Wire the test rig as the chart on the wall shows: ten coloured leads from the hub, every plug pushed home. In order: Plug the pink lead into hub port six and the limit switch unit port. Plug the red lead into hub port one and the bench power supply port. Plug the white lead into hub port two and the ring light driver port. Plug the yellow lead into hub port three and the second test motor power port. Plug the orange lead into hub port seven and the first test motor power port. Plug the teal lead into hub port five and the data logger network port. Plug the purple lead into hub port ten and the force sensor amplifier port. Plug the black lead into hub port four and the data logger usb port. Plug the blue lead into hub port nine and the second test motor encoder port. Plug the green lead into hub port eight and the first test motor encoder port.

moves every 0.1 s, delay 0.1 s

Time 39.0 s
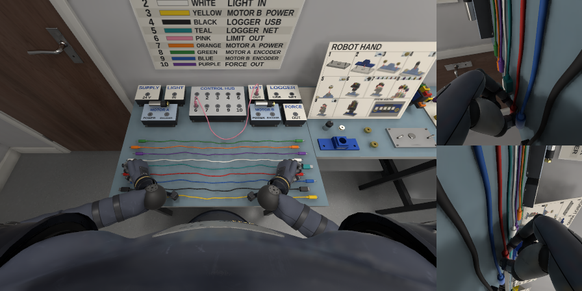C563 R572661303582557503498497600000t514537624i516559626m506544572r490540563l479539557e595615229 L412661302418557501501504400000t514464624i516441625m507456571r490460563l479461557e383604245 E500563

Rm500500497r500500497l500500498 Lm500500497
Rm500500497r500500497l500500498 Lm500500497r500500497l500500498
hold
Rm500500497r500501497l500501498 Lm500500497r500499497l500500498
R499498500t502516494i503483493m500500497 L501500500t502486495i502514495m500500497l500499498
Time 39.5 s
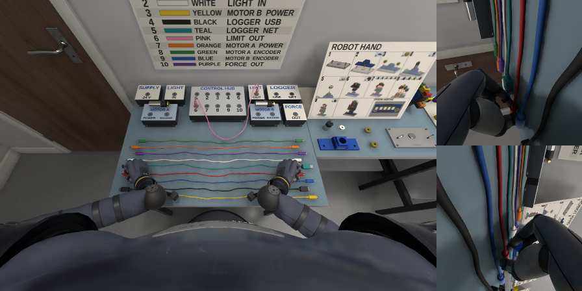C563 R572661303582557503498497600000t514537624i516559626m506544568r490540559l479539554e595615229 L412661302418557501501504400000t514464624i516441625m507456567r490460559l479460554e383604245 E500563

R497492501t502517494i503482493m500500497l500501498 L502497500t503485495i503515495
R495485504500500501500t502515495i503485494m500500497r499501499 L503493501m500499497r499499499l500499499
R493480505500500503500t502510497i502490497r499501499l500501499 L503490502t502490497i502510497r499499499l500499499
R489477506500500507500t501509498i501492498m500501498e500501507 L503487503500500498500t501494498i500506498e496496506
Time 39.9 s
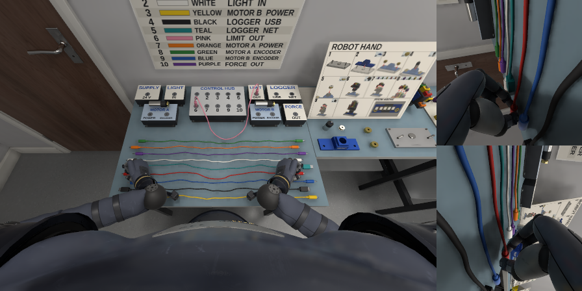C563 R570657303581559503499497600000t514536624i516559626m506544564r490541557l479541552e595616229 L413659302418558501501503400000t515463624i517441625m507456564r490458557l478459552e383604245 E500563

R485475509500500510500m500501500r500502499 L504483504500500493500r500499499
R478476513500500512500i501491497 L504480508500500488500
R471478517500500515500r500501500 L504479511499500484500r500499500
R465481520499500517500 L503479514499500483500
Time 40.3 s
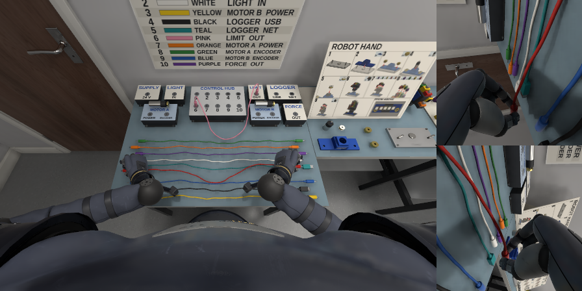C563 R562647308571571503499497600001t514536625i516559626m506545563r490543556l478541551e590618234 L415652305426567501501503400001t515464624i516441625m507455563r490457556l478458551e378599247 E500563

R462485522499500517500 L503480517500500482500
R460488523500500517500e471512522 L502482520500500482500
R461490523500500518500 L501483522500501482500
R461490522500500518500 L501485523500501482500
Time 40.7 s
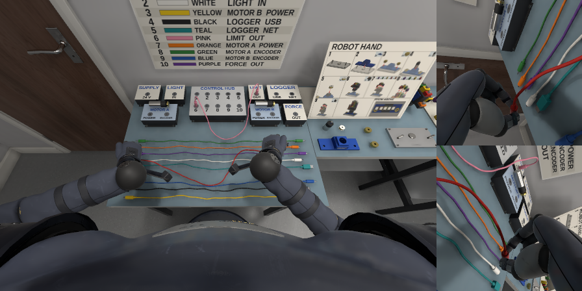C563 R545641317550586502500498600001t514536625i516559626m506545563r490543556l478541551e578624243 L417644313446584501501502400001t515464624i516441625m507455563r490457556l478458551e372590248 E500563

R461490522500500518500 L500488524500500481500t500492497i501508497
R461491522500499518500 L499489524500500481500t500493498i501507498
R461491522500499518500e474502520 L499489525500500482500t500491498i501508498
R461491522500500518500t501510497i501490497e486498528 L499489525500501482500t501490497i501510497
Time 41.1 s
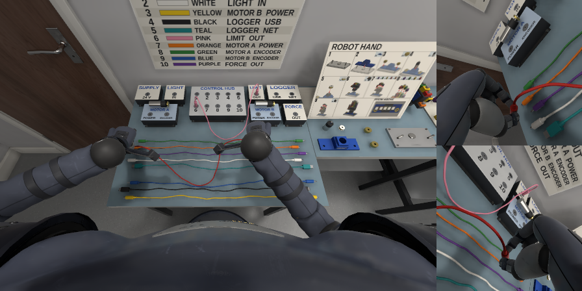C563 R527638327526597501500499600001t514536625i516559626m506545563r490543556l478541551e565626251 L418639323471596501501501400001t515464624i516441625m507455563r490457556l478458551e367581249 E500563

R461490523500500518500e498493535 L499490525500501482500t502488496i502512496
R462491522500500518500t502511496i502489496e504490537 L499490525500500482500t502487495i502513495r500500499
R462492522500500518500t502513495i502487495e505488536 L499490524500500481500t502489496i502512496
R462492522500500518500t502515495i502485495m500500499r500500499e505487534 L498490524500500481500t501487495i502513495
